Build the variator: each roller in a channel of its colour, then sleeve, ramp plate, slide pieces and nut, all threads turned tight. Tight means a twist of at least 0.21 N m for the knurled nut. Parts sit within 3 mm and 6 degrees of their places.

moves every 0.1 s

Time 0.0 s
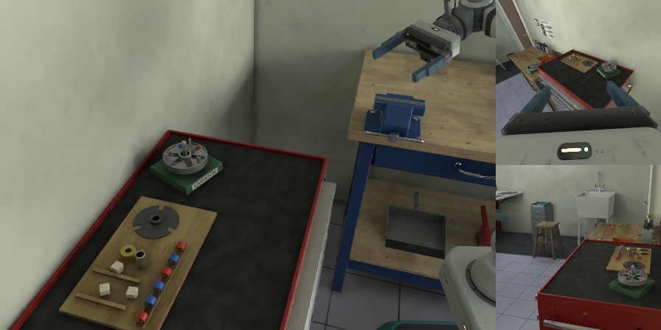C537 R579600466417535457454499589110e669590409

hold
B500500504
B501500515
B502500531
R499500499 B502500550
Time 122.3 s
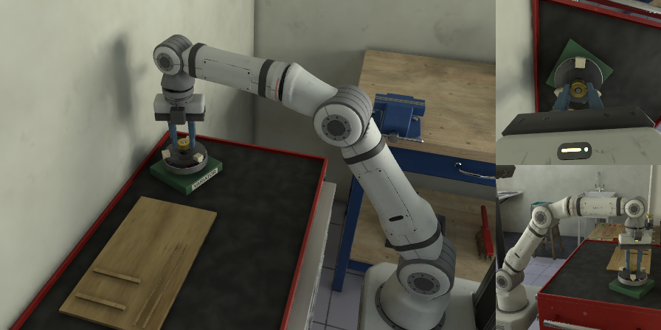C537 R462653468499600500599501487031e546608430

R500501499500559500500
R500501499500559500500
R500501499500558500500
R500501499500558500500
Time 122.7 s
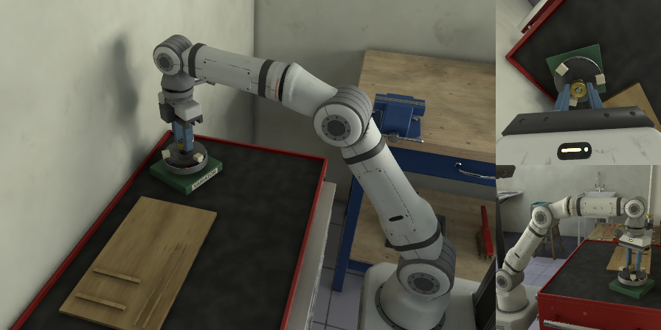C537 R462653468500600500565500424031e546608430

R500501499500558500500
R501501499500558500500
R501501499500559500500
R501501499500559500500
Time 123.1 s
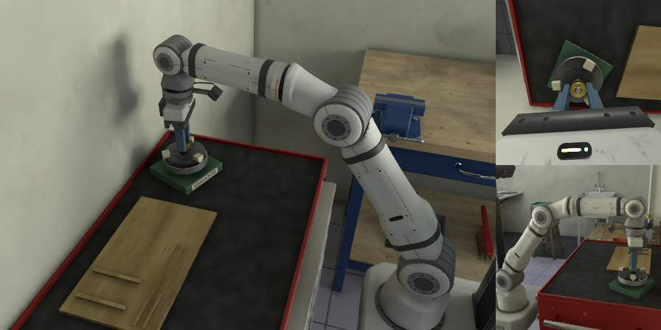C537 R462653468499600500486500401031e546608430

R501501499500558500500
R501501499500558500500
R501501499500559500500
R500501499500559500500
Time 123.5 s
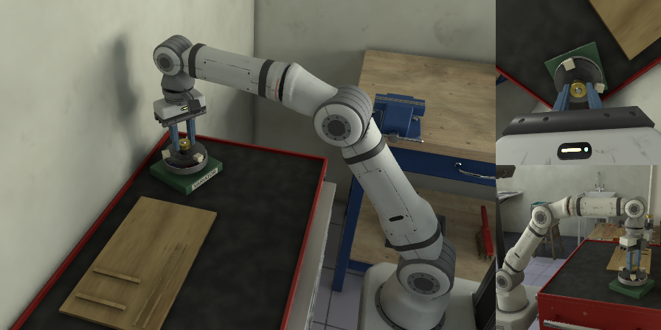C537 R462653468499600500417500444031e546608430

R500500499500558500500
R500500499499558500500
R500500499500558500500
R500500499500558500500
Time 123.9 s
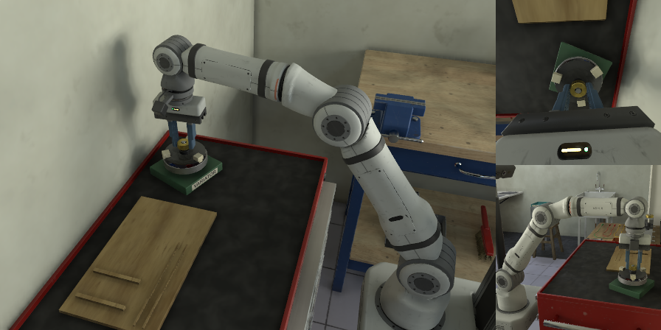C537 R462653469500600500406500535031e546609430

R500500499500558500500
R500500499500558500500
R500500499500558500500
R500500499500558500500
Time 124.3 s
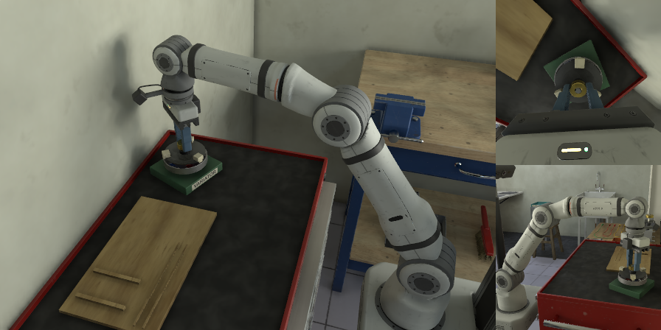C537 R462653468500600500464500593031e546609430

R500500499500558500500
R500500499500554500500
R500500499500534500500
R500500499500513500500
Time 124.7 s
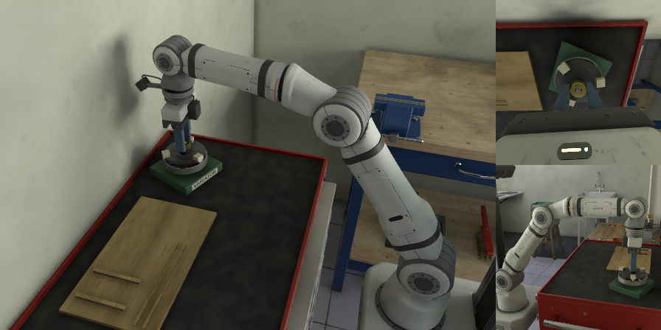C537 R462653468500600500524500597031e546609430

hold
hold
R500503499500499500510
R499505499500495500506
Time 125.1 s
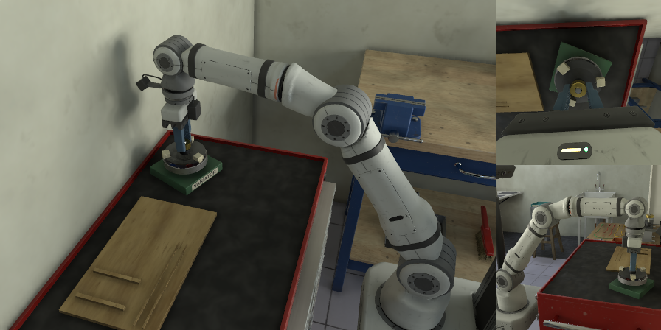C537 R462653468500600500525500597031e546609430

R499506499500475500500
R500502501500453500500
R501499500500442500500
R500499500500440500500
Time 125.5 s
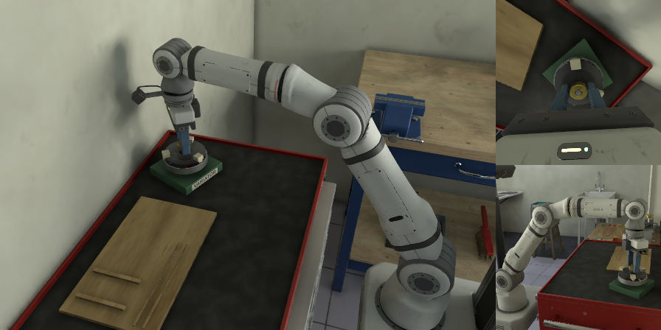C537 R462655468500600500459500591037e546609430

R500500500500439500500
R500500500500439500500
R500500500499439500500
R500499500499440500500
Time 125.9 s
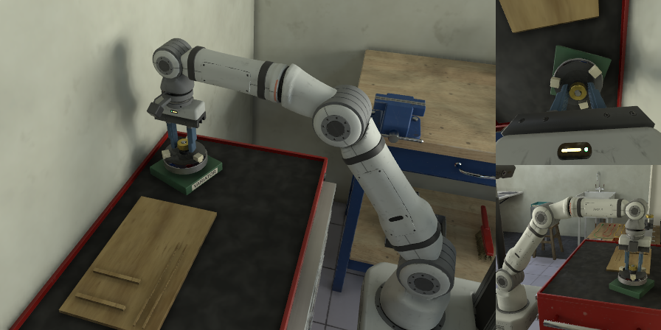C537 R462655468500600500407500536037e546609430

R501500500500440500500
R501500500500439500500
R500500500500439500500
R500500500500440500500
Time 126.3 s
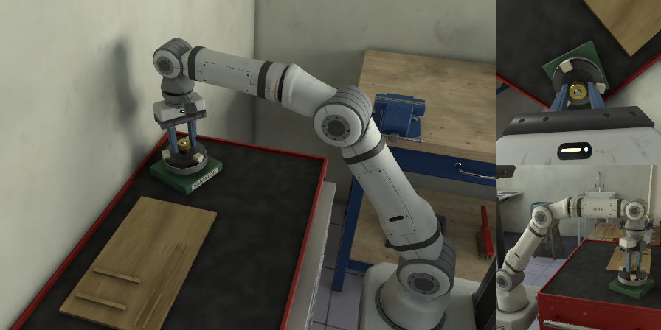C537 R462655468500600500418500442037e546608430

R500499500500440500500
R500499500500439500500
R500500500500439500500
R501500500500440500500
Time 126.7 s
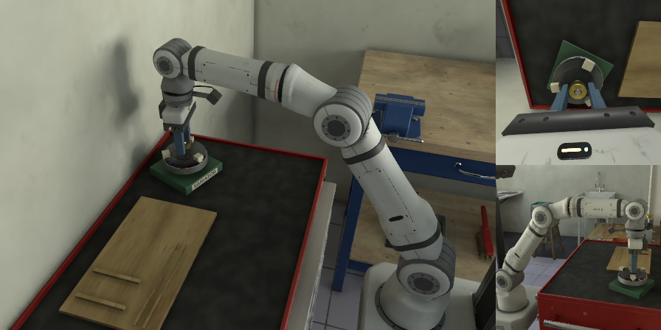C537 R462655468500600500493500400037e546608430

R501499500500440500500
R500500500500439499500
R500500500500439499500
R500500500500439500500
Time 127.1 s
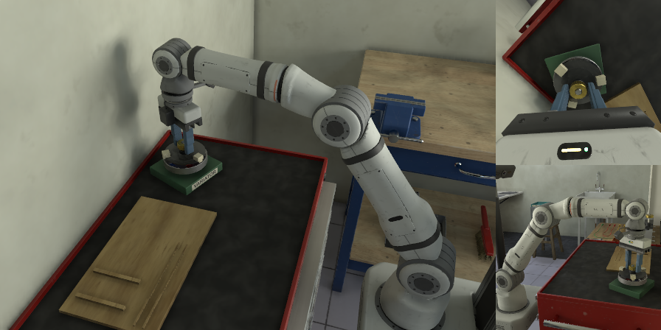C537 R462655468500600500573500431037e545609430

R500500500500440501500
R500500500500440500500
R500500500500439500500
R500500500500443500500
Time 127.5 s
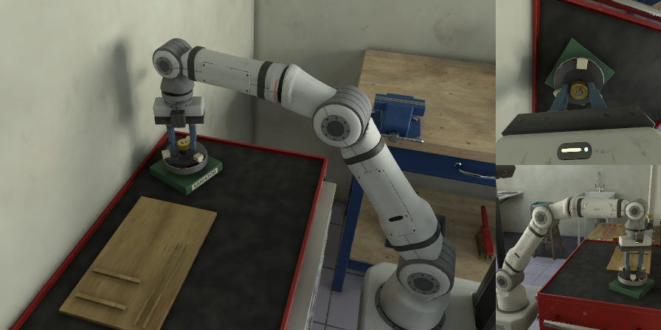C537 R462655468500600500599500512037e546609430

R501499500500464500500
R500499500500486500500
hold
R500500500
R501500500500501500487
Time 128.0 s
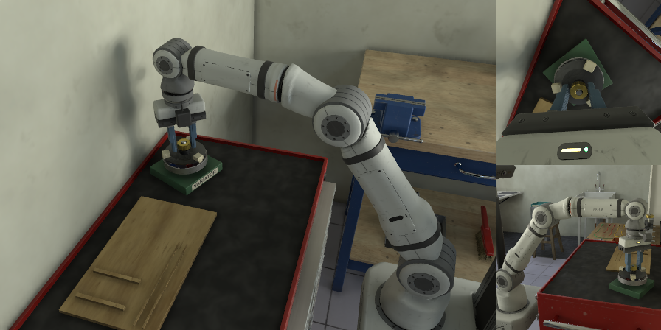C537 R462655468500600500594500533037e546609430

hold
R500500500500504500500
R499500499500525500500
R499500499500547500500
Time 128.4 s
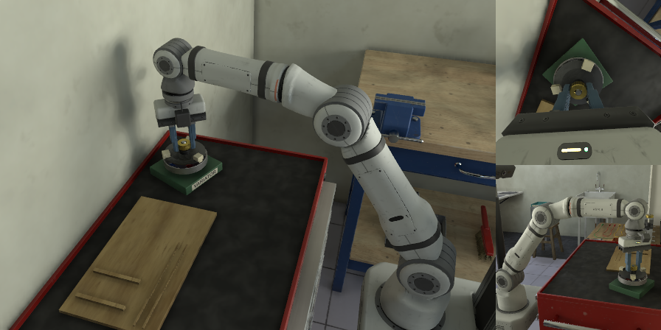C537 R462655468500600500598500519031e546608430

R499500499500558500500
R499500499500561500504
R499499499500561500500
R499499499500561500500
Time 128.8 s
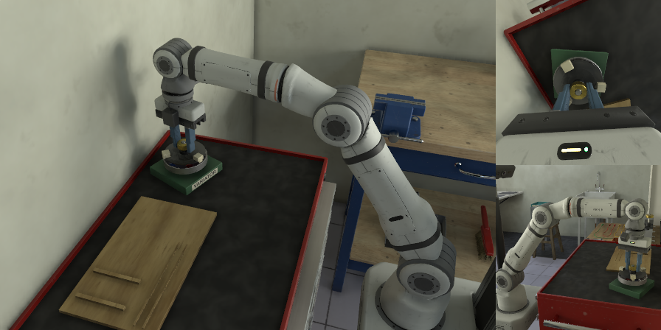C537 R462655468500600500585500448031e546609430

R499499499501561500500
R499499499501562500500
R499499499500562500500
R499499499500561501500
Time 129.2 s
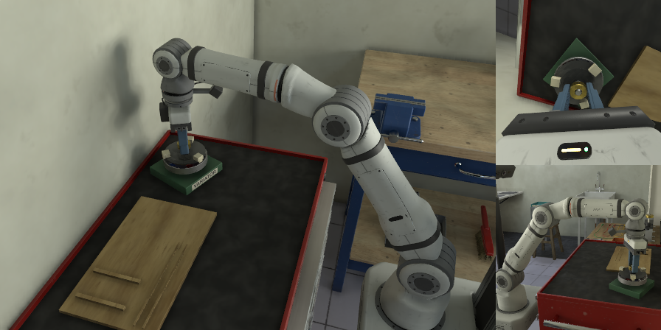C537 R462655468501600500502500400031e545609430

R499499499501561501500
R499499499501561500500
R499499499500561500500
R499499499500561500500
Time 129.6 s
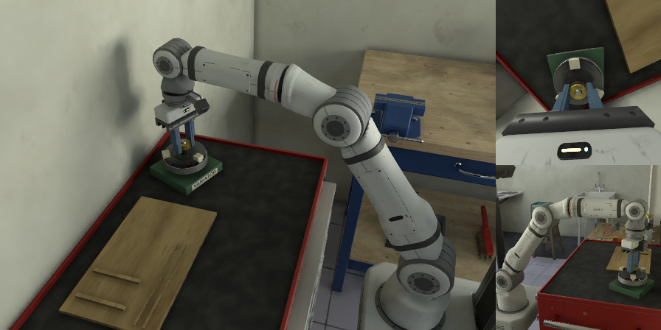C537 R462655468500600500432500426031e546609430

R499499499501561500500
R499499499501562500500
R499499499501562500500
R499499499500561500500
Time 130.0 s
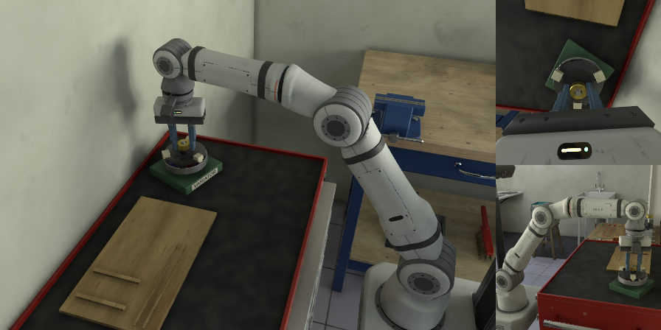C537 R462655468500600500400500506031e546609430

R499499499500561500500
R499499499500561500500
R499499499500561500500
R499498499501561500500
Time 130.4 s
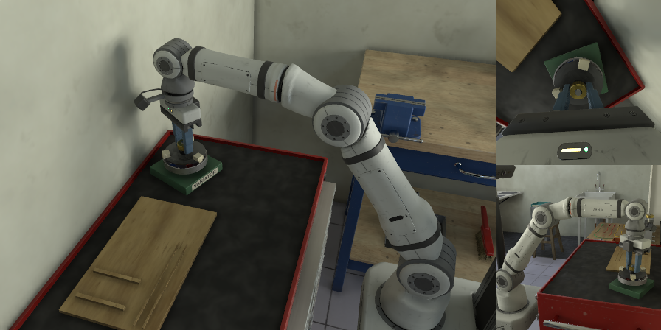C537 R462655468500600500450500587031e546609430

R499498499501562500500
R499498499501558501500
R499498499501537501500
hold
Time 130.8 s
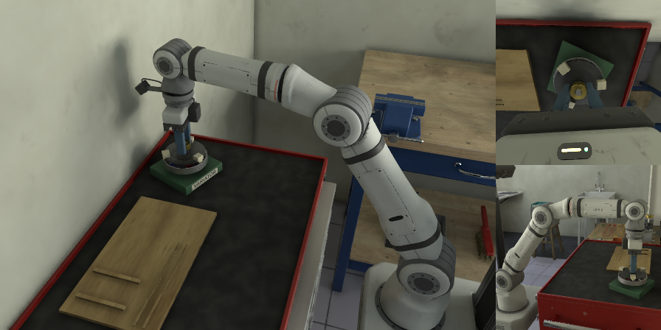C537 R462655468500600500523500597031e546609430

hold
hold
R499498499500500500510
R499498499500496500506
R499498499500476501500
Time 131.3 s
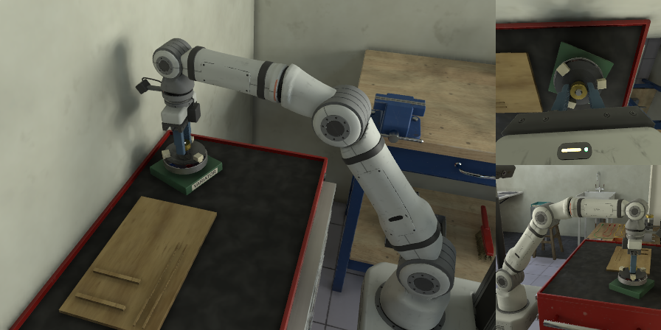C537 R462655468500600500522500597039e545609430

R500500500500453501500
R501500501500442500500
R500500500500439500500
R500500500500439500500
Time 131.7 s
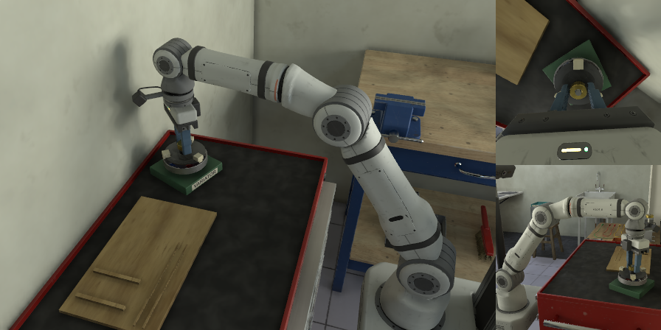C537 R462655468500600500459500591037e546608430

R500500500500439500500
R500499500500439500500
R500499500500439500500
R501500500500439500500
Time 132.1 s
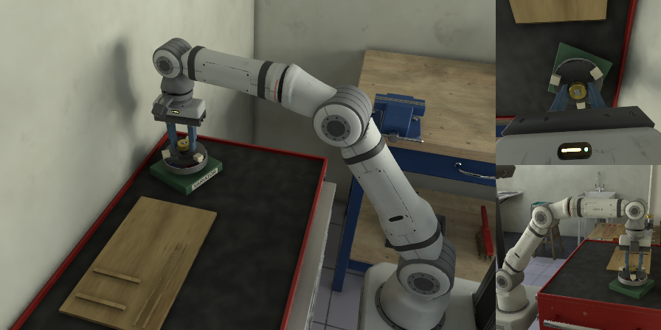C537 R462655468500600500401500514037e546608430

R501500500500439500500
R500500500500439499500
R500500500500439499500
R500500500500439500500
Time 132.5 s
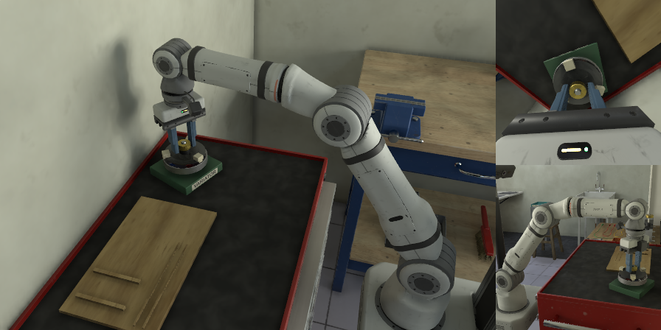C537 R462655468500600500419500441037e546609430

R501499500499439500500
R500499500500439500500
R499500500500439500500
R500500499500439500500
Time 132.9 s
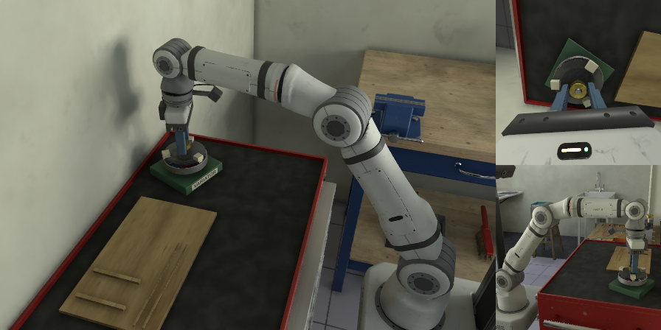C537 R462655468500600500506500400037e546609430

R501500500500439500500
R500500500500439500500
R500499500500440500500
R500500500500440500500
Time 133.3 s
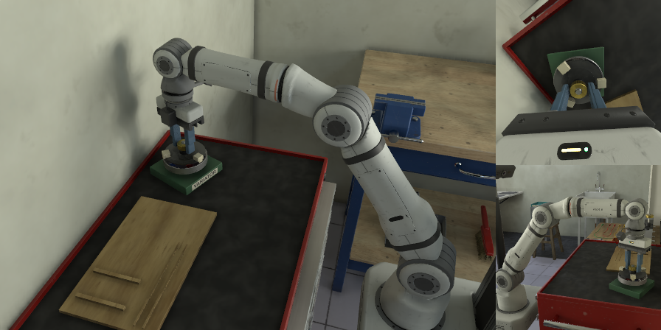C537 R462655468500600500581500442037e546608430

R501500500500443500487
R501499500500463500500
R500499500500490500500
R499499500500523500500
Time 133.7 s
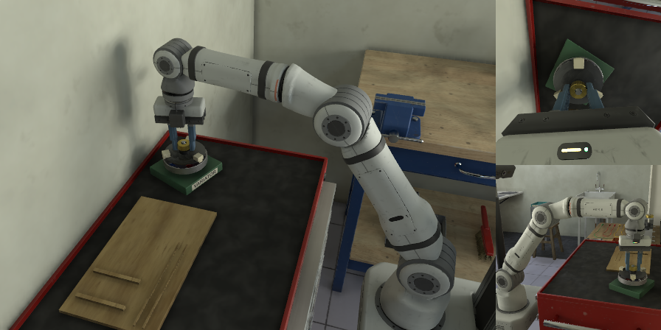C537 R462655468500600500600500491031e546608430

R499499500500547500500
R500499500500559500500
R500499500500562500504
R500499500500562500500
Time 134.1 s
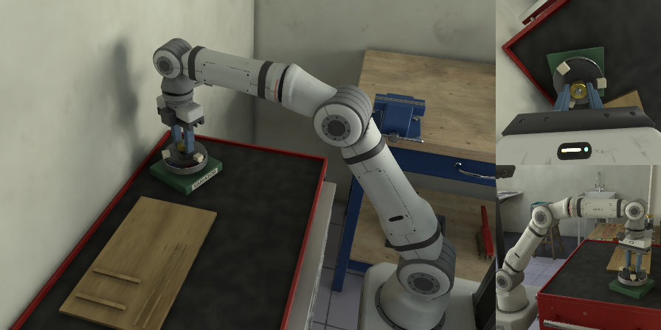C537 R462655468500600500574500432031e546608430

R500499500500562500500
R500499500500561500500
R500499500500561500500
R500499499500561500500
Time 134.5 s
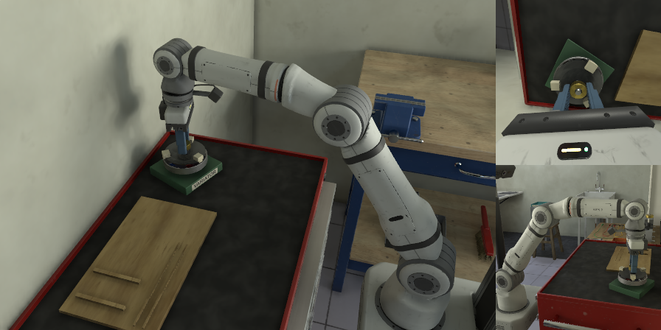C537 R462655468500600500482500402031e546608430

R500499499500561500500
R500499499500561500500
R500499499500561500500
R500499499500561500500
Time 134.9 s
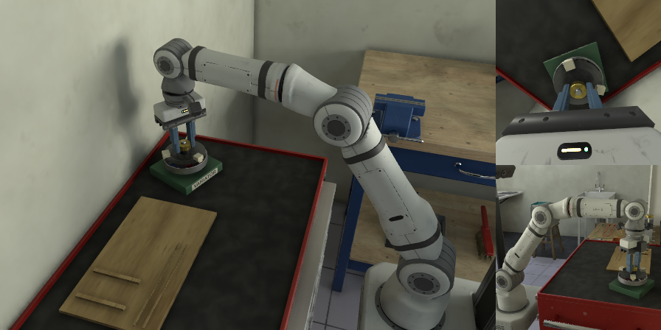C537 R462655469500600500418500442031e546608430

R500499499500561500500
R500499499500561500500
R500499499500561500500
R499498499500561500500
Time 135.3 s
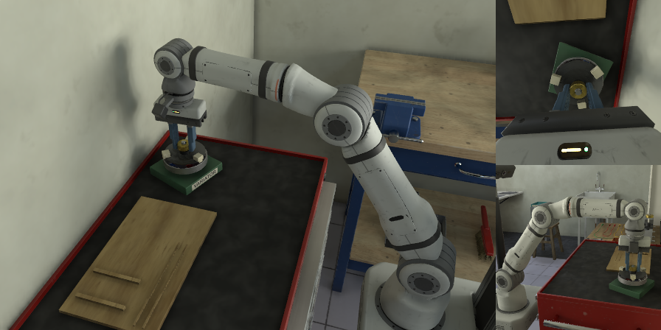C537 R462655469500600500404500527031e546608430

R499498499500561500500
R499498499500561500500
R499498499500561500500
R499498499500561500500
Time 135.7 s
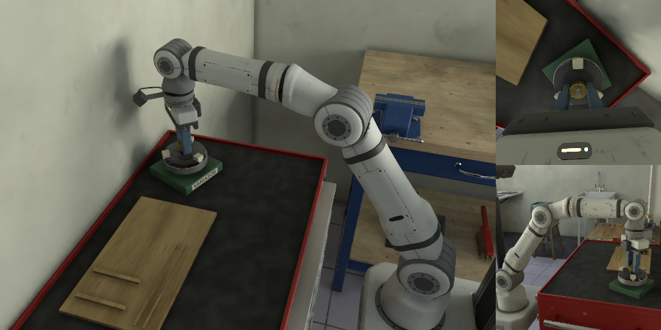C537 R462655468500600500471500596031e546608430

R499498499500557500500
R499498499500536500500
R499498499500514500500
hold
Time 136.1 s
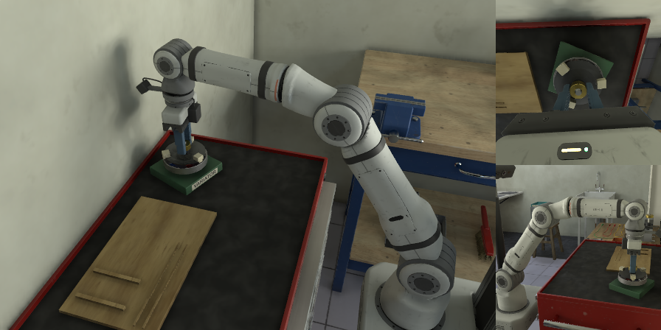C537 R462655468500600500525500597031e546608430

hold
R499498500500499500510
R499498500500495500506
R499498500500475501500
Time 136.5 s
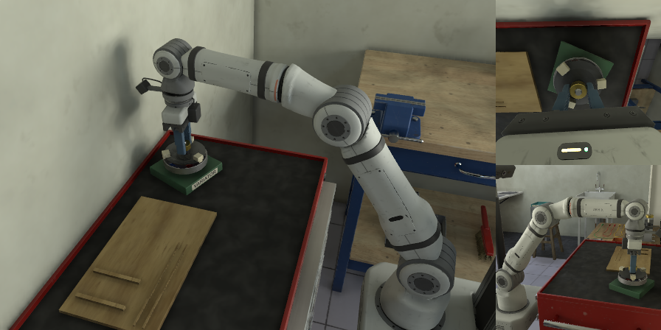C537 R462655468500600500523500597032e546609430

R499498499500453501500
R500500500500441500500
R500500500500439499500
R500500500500439500500
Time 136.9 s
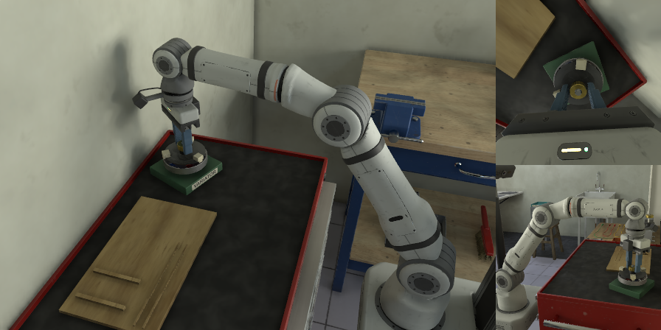C537 R462655468500600500440500580037e546609430

R500500500500439500500
R501500500500439500500
R500500500500439500500
R500499500499439500500
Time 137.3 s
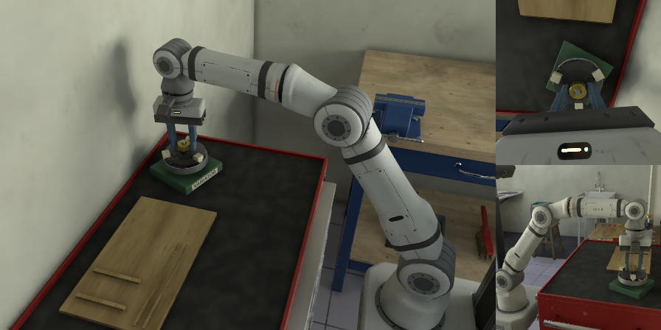C537 R462655468499600500400499504037e546608430

R500499500500439499500
R500500500500439499500
R500500499500439500500
R501500500499439500500
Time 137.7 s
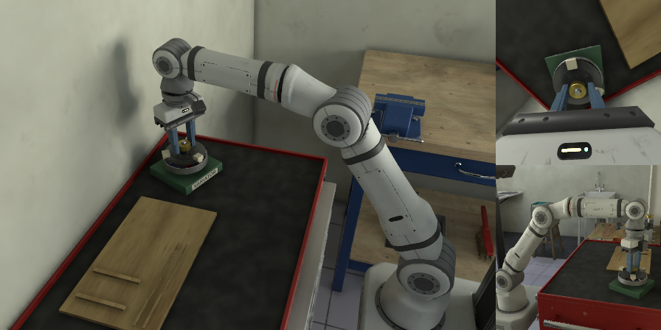C537 R462655468500600500434500425037e546609430

R501500500500439500500
R500500500500439500500
R500499500500439500500
R500500500500439500500
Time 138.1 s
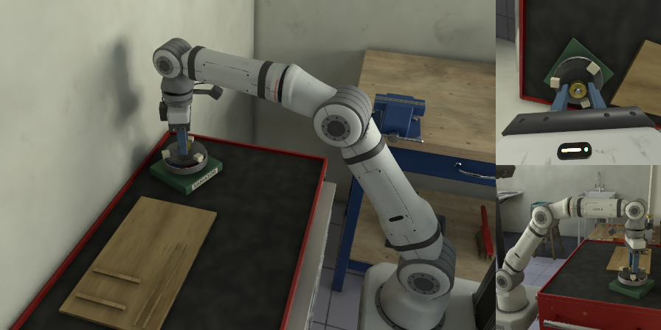C537 R462655468500600500517500401037e546608430

R500500500500439500500
R500499500500439500500
R500500500500439500500
R500500500500439500500
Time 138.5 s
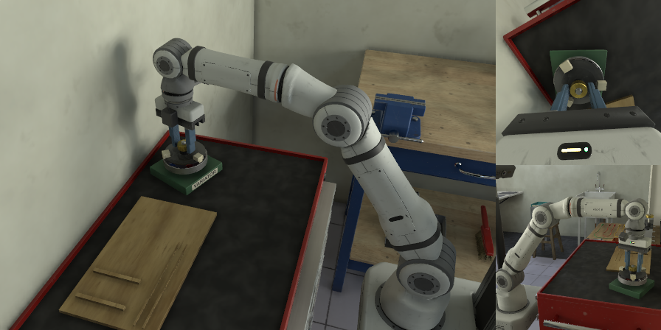C537 R462655468500600500587500451037e546608430

R501499500500443500487
R500499500500464500500
R500500500500491500500
R500500500500523500500
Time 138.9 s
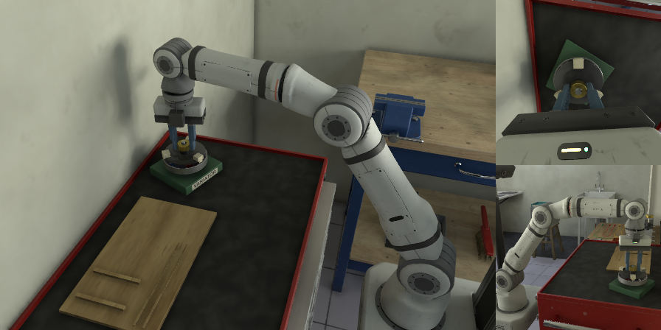C537 R462655468500600500599500486031e546608430

R499500500500547500500
R500500500500559500500
R500500500500561500500
R500500500500562500504
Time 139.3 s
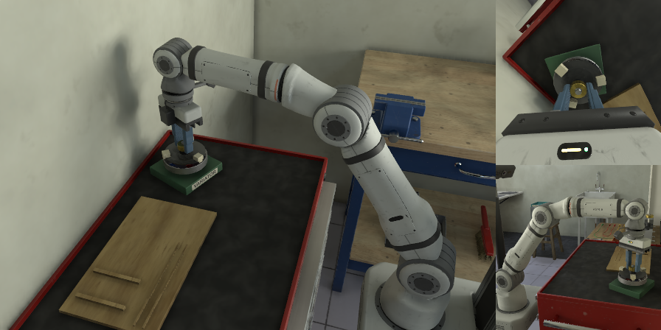C537 R462655468500600500556500417031e546608430

R500500500500561500500
R500500500500561500500
R500500500501561500500
R500500499501561500500
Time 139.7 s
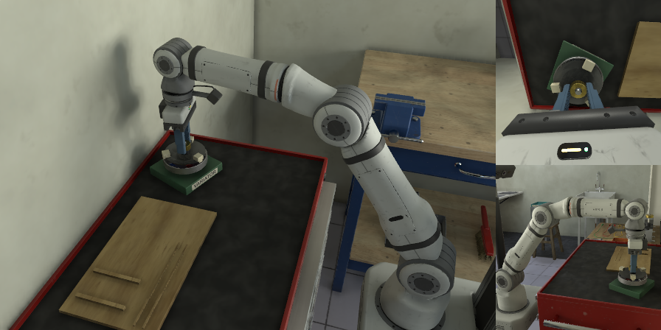C537 R462655468500600500482500402031e546608430

R500500499500561500500
R500500499500561500500
R500500499500561500500
R500500499500561500500
